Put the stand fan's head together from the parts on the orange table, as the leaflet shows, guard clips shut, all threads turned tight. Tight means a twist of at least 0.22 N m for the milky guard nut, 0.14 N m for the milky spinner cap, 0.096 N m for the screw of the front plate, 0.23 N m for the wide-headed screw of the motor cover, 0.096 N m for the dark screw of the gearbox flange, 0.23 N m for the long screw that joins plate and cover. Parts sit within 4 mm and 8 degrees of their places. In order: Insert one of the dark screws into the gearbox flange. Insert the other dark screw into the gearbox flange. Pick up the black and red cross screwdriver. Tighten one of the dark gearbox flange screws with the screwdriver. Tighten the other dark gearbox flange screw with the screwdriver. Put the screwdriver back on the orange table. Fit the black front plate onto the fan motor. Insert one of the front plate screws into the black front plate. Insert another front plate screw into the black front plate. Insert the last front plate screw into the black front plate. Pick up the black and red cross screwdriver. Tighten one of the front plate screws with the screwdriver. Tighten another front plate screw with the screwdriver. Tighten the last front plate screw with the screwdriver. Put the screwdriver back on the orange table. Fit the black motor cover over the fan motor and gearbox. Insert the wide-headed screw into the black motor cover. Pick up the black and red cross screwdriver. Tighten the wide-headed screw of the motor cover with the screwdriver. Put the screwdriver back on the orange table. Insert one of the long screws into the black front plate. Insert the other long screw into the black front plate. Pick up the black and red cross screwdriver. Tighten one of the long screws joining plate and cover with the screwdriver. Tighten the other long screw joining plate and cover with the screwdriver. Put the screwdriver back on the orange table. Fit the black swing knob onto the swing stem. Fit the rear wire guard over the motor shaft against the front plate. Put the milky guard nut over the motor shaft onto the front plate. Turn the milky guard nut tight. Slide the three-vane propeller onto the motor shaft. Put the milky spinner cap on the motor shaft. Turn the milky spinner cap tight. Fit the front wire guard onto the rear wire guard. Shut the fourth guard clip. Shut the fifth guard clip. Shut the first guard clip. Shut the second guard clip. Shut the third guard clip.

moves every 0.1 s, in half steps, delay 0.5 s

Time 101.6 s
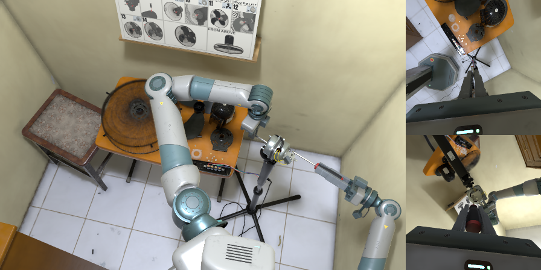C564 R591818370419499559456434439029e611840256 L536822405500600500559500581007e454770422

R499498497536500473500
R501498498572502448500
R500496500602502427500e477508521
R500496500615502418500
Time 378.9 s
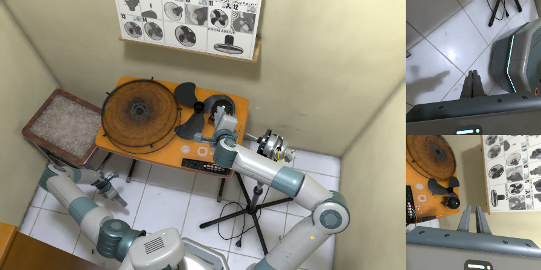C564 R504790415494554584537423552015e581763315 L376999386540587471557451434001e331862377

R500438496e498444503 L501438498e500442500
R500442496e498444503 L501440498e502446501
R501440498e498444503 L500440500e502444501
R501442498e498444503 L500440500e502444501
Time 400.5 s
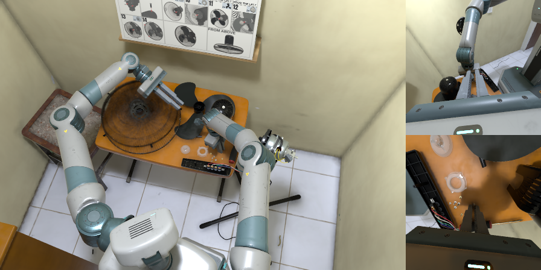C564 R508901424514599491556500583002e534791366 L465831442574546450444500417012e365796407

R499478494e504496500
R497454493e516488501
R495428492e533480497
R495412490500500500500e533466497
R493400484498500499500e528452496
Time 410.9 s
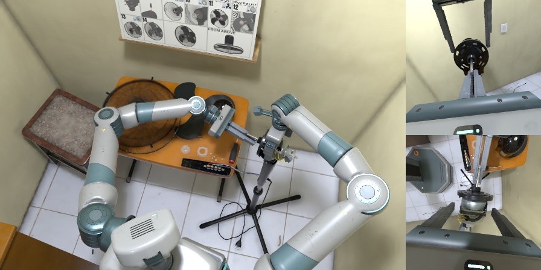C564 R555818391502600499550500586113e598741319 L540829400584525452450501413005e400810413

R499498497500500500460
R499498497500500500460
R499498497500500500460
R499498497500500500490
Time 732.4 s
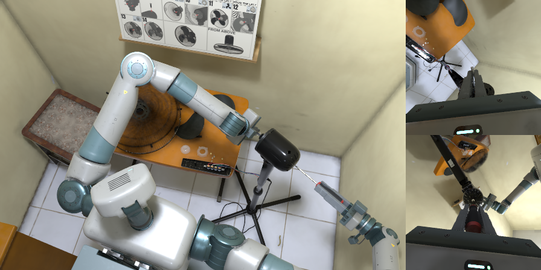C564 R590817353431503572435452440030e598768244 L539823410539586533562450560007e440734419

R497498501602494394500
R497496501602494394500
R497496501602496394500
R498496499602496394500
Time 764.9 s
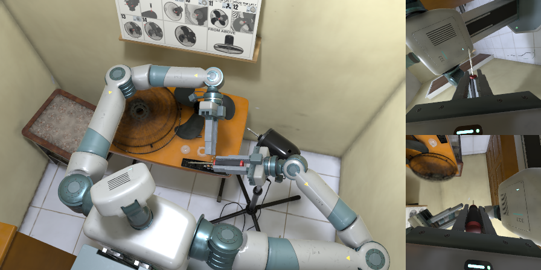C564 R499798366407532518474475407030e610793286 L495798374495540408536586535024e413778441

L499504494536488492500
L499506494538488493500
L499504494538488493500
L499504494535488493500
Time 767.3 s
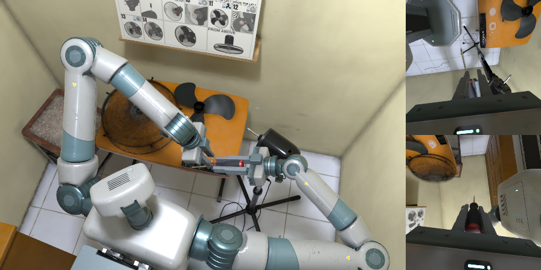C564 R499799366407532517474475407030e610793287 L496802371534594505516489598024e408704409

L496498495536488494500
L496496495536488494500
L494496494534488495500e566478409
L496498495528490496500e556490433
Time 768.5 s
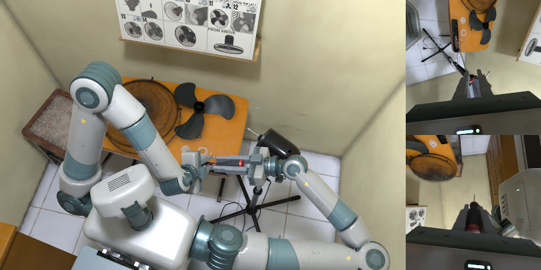C564 R499798366407532518474475407030e610793287 L495800370536576554497443582024e427686372

L494492501447526505500
L491490504442528506500e384576675
L493490500439528504500e390596669
L493490496436524500500e399612658
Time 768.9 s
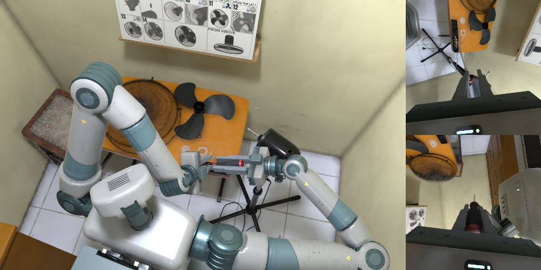C564 R499798366407532518474475407030e610793287 L495800369536576554497443582024e427687373

L493492493436520497500
L490494494434516496500
L487494494432514495500
L486494496435514495500
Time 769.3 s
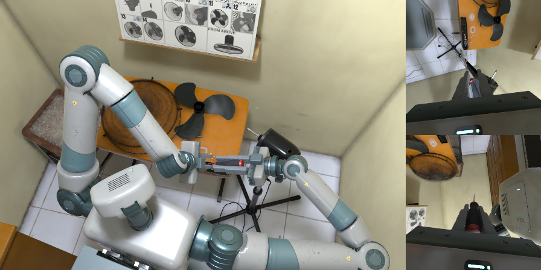C564 R499798367407532518474475407030e610793287 L494799370539588527510467594024e410697400

L489494495453510496500
hold
L496496495
hold
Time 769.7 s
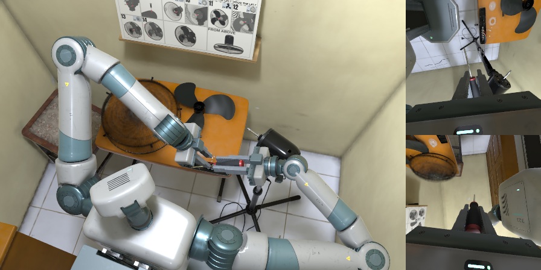C564 R499798366407532518474475407030e610793286 L493798369540591490521501598024e396717422

hold
hold
hold
hold
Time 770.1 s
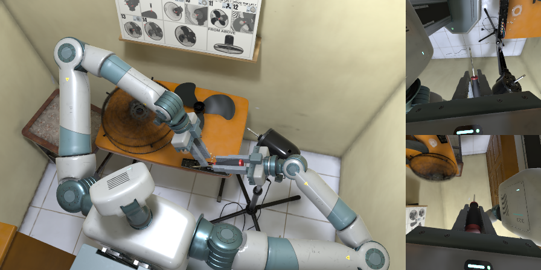C564 R499798367407532518474475407030e610793286 L492798369540585466526525593024e390732431

L505514492
L513530487498500499500
L518544483
L521546482
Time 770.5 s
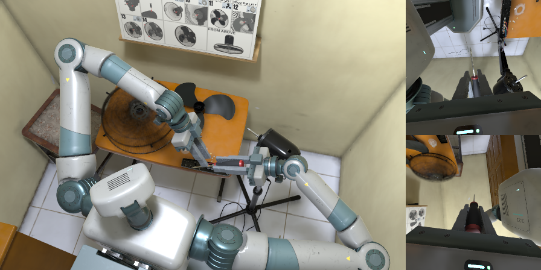C564 R499798366407532518474475407030e610793286 L492798368540585466526525593024e390732431

L513534487499498497500
L506518490
hold
L498500496501500498476
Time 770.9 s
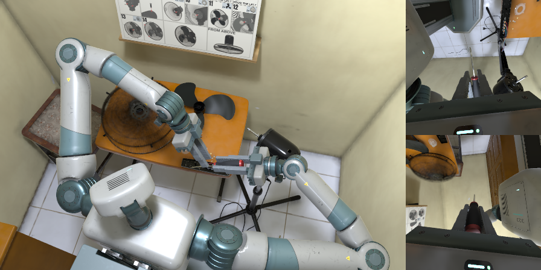C564 R499798366407532518474475407030e610793286 L493800367540585465526526593024e393733432

hold
hold
hold
hold
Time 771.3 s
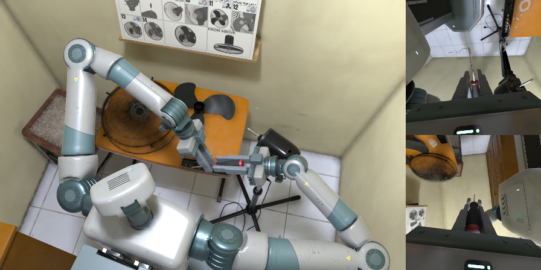C564 R499798366407532518474475407030e610793286 L496806366541584465526526593024e396734432

hold
R497498498500500500519
hold
hold
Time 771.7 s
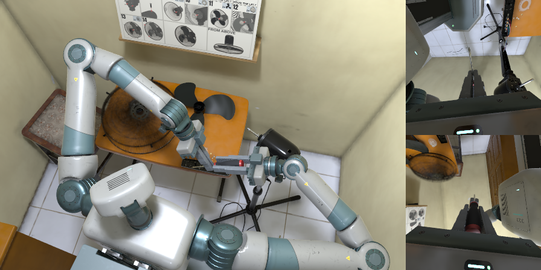C564 R499798366407532518474475407030e610793286 L496806365542584465526526593004e396734432

hold
hold
hold
hold
hold
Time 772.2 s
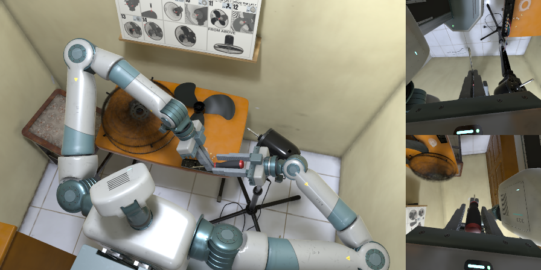C564 R499798366407531518474475407049e610793286 L496806365541584465526525593004e397734432

R498500499
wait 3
R523490493 L461510506e462508504
R550480489 L431526516500502500500e430522510
R572472483 L428548540507514497500
R574470483 L454568563515528495500
R558478487 L497586588523544493500
R535486493500500500500 L537598603530554490500e534596533
R515494495 L560604615535560489500e555594529
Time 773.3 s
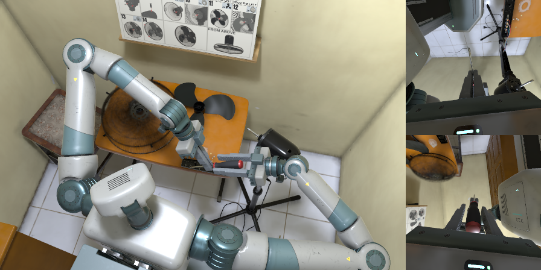C564 R503797366407531518474475407049e610791283 L492807366541584465526525593004e392734432

L569606616536564487500e565592524
L571606617537566486500e568592519
L571606617537568486500e570586513
L572606618537568486500
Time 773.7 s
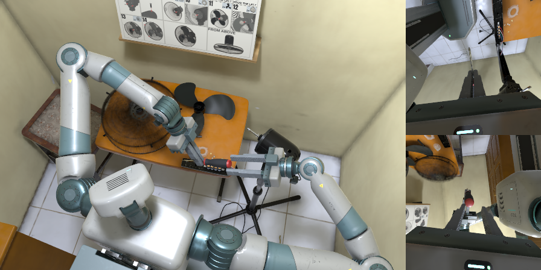C564 R512794364407532518474475407049e609787275 L489819378538586466545515588004e388748437

L572608618536570487500
L572608618536570487500
L572608618538570488500
L572608618538570488500
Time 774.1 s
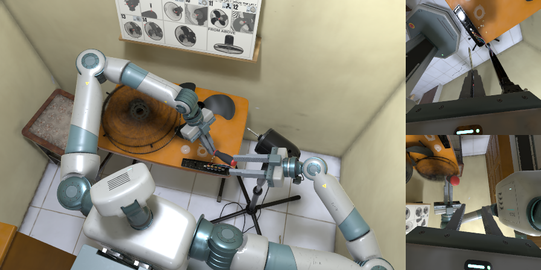C564 R513794363407532518474475407049e609786274 L500836396532590470574497567004e398762441

L570608619538570488500e587572481
L568608618539570491500
L565610611539566491500
L550608583530552493500
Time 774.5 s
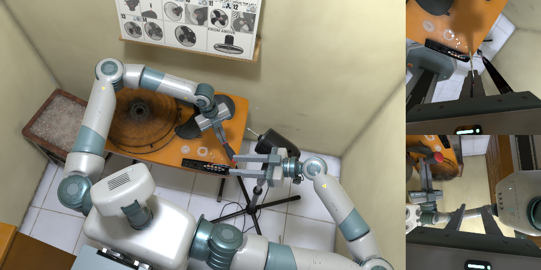C564 R513794363407532518474475407049e609786274 L512853415527593475593482533004e410775441

L531606548522534495500
L514602516514518497500
L504592498
L501564491
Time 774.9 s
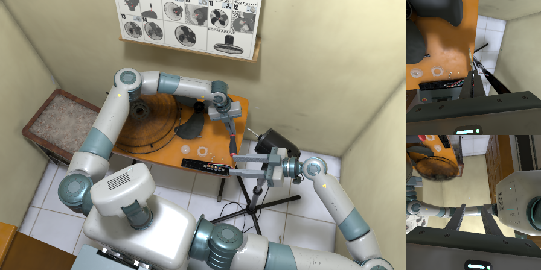C564 R513794363407532518474475407049e609786274 L523871433524596484596475492004e424787438

L500536493
hold
hold
hold
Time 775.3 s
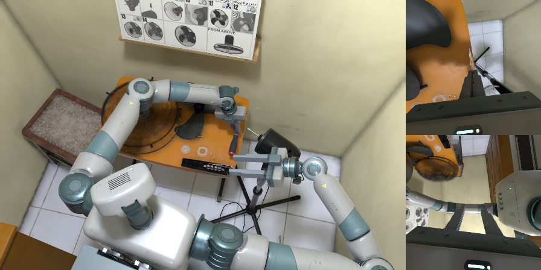C564 R513794363407532518474475407049e609786274 L526888439524597489593474475004e430797434

hold
L496512495498500499500
L496526491
L496536488
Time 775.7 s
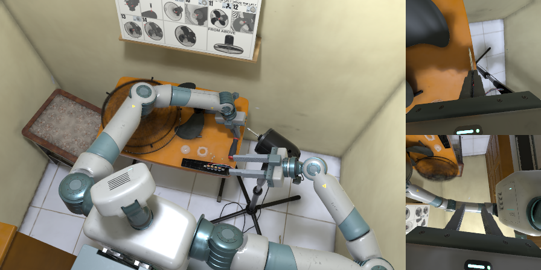C564 R513794363407532518474475407049e609786274 L527893438524597490593474474004e430800434

L496536488
L495532492
L496524495
L497514498
hold
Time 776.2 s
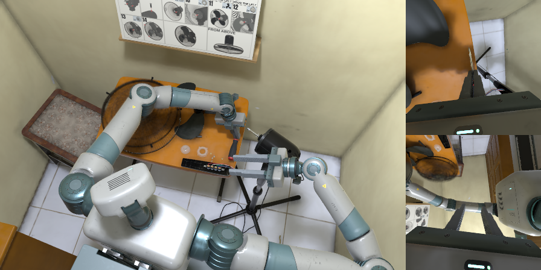C564 R513794363407532518474475407049e609786274 L527896437524596489593474475004e430803433

hold
hold
L498498499500500500510
L498496499500500500508
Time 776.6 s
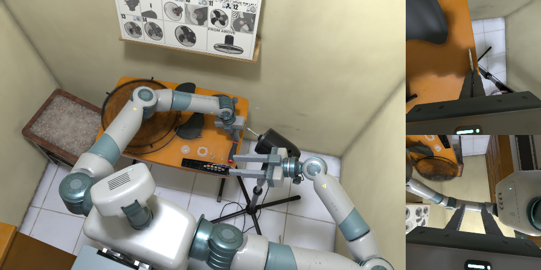C564 R513794363407532518474475407049e609786274 L526901436524596489593474475004e431806432

hold
hold
hold
hold
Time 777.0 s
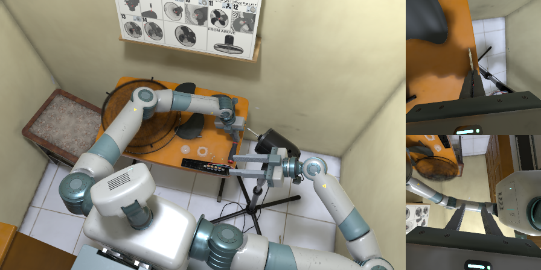C564 R513794363407532518474475407049e609786274 L526901436524596489593474475006e431806432

hold
hold
L494466501
L492434502
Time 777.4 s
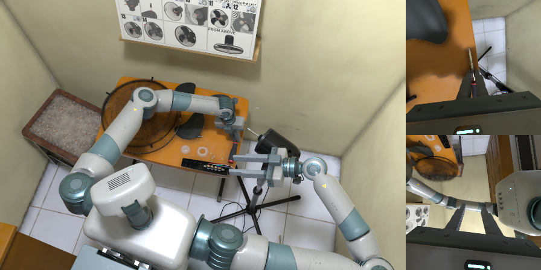C564 R513794363407532518474475407049e609786274 L526901437524596489593474475012e431806432

L486404503498500499500
L483392501493500496500
L471390494481496486500e430458529
L461392487466492474500e396484531
L452396482454490464500e367514528
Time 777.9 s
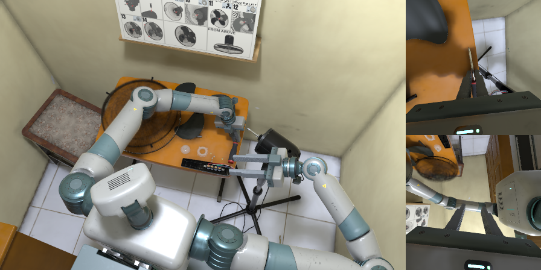C564 R513794363407531518474475407049e609786274 L526897437524596489593474475012e430803433

L449398480449488457500e358538520
L446400481447488453500
L443398481448488451500
L441396482448488451500
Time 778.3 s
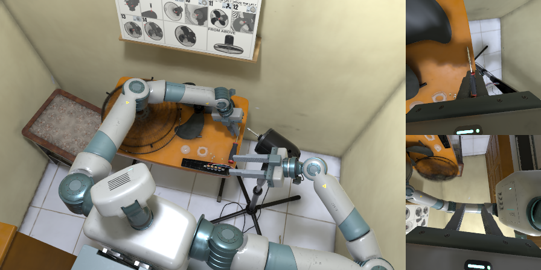C564 R513794363407531518474475407049e609786274 L522881436530594482592467479012e420796438

L438394482451486450500
L435392483451486450500
L434392485452484449500
L431390485452484449500e388578453
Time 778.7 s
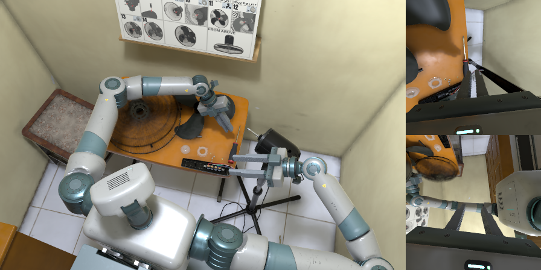C564 R513793363407531518474475407049e609786274 L515865433552576462582443497012e397802440

L430388487452484449500e394576448
L427386488450484448500e402576441
L426384487450484448500
L423384487449484449500
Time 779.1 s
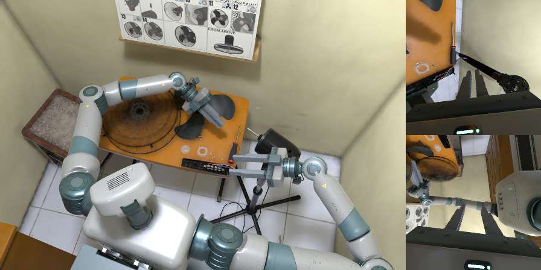C564 R513794363407531518474475407049e609786274 L505849431572548450564426520012e376813437

L421384491449486449500
L418384491449486449500
L415384492449486449500
L413384493449488449500e456582416
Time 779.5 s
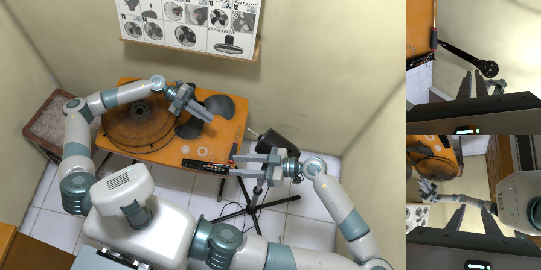C564 R513793363407532518474475407049e609786274 L495831428585514449540420545012e360824428

L416392495451490450500e466578418
L437422496462492462500e482558439
L462456500e493538462
L483480501
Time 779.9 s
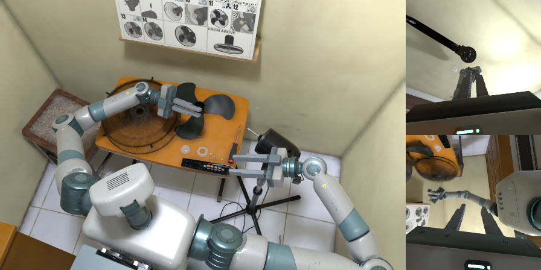C564 R513793363407532518474475407049e609786274 L483813427588478457515428568012e348836417

hold
hold
hold
hold
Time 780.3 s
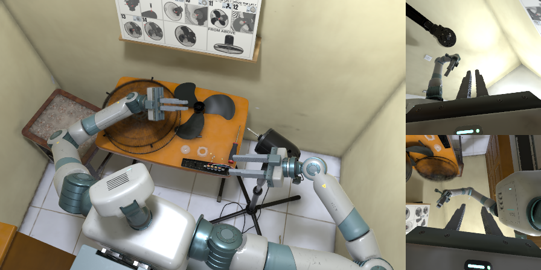C564 R513793363407532518474475407049e609786274 L472799426582452469498443582012e343845406

hold
R498498499 L499500497
L500500496
hold
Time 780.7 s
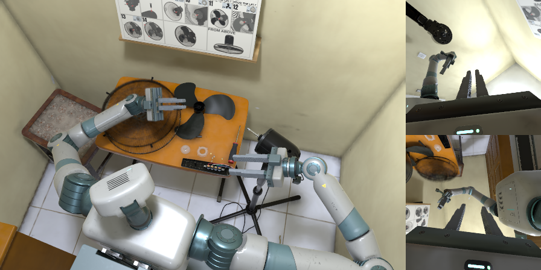C564 R513793363407532518474475407049e609786274 L471799427581450470497444583012e343846406

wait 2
B499500499
B491498492
B476494478
B462491465
B455489459
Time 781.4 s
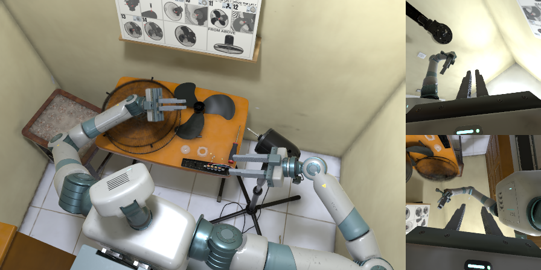C564 R513793364407532518474475407049e609786274 L472799426581450470497444583012e344846406

B456489461
B466492470
B483496484
hold
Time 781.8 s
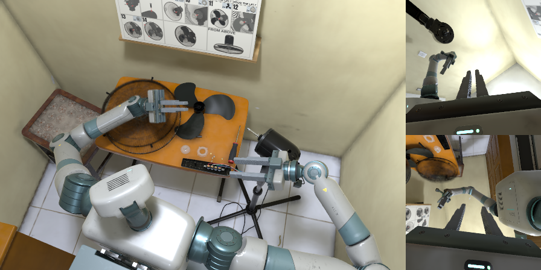C564 R515794355408532521470475408049e606786255 L476800420580450467500445583012e349846402

hold
hold
hold
hold
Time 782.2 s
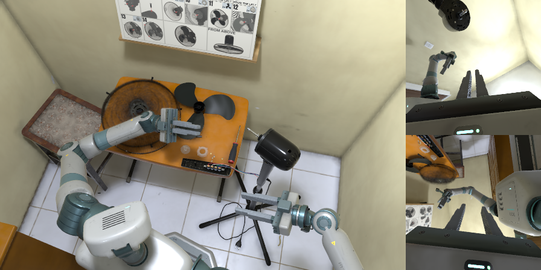C564 R518793327411531532460476412049e600787226 L486798395576450458509444582012e357846395

hold
hold
hold
hold
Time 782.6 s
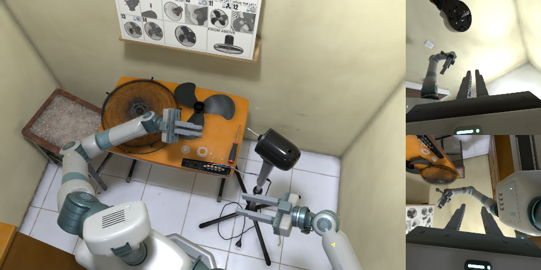C564 R518794330410532531460475412049e600786227 L487799398576450458509445583012e357846396

hold
R496528510526484481496 L457500501510498492500
R496558521550466461492 L419506509522492483500
R493584534572452446500 L413530530538478477500
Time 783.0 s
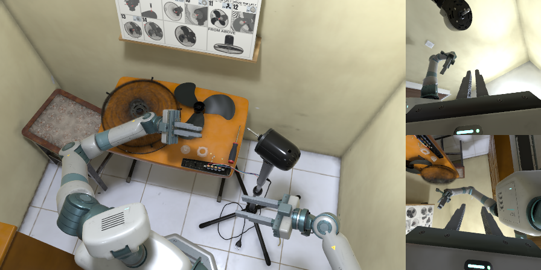C564 R518793329411532532460475412049e600786227 L486799397576450458509445583012e357846395

R493594541579446438497 L431550546546466475500e480538452
R496598545582444436500 L459548543539470479500e501542461
R496600547581442435496 Le509532475
R497602550578440436500 L492512509
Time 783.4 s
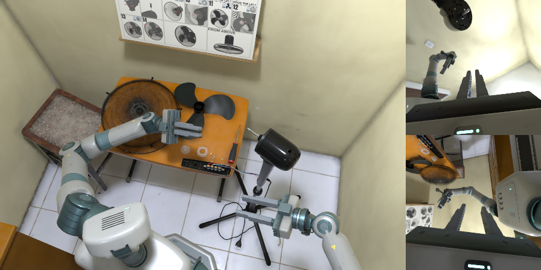C564 R518795330411534530463482409040e601789230 L484799397575450458508443581012e354846394

R495602553576438434496
R494604562574436435500
R493604568572438434495
R489606578567438434500
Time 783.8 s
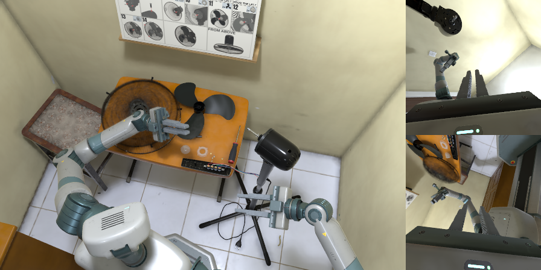C564 R517810336417551523493531405033e603798246 L474806403575450458489427567012e351852387

R488608587564442431494e477550608
R484612598560446431500e469550617
R480612608553454430496
R475610616544466433500
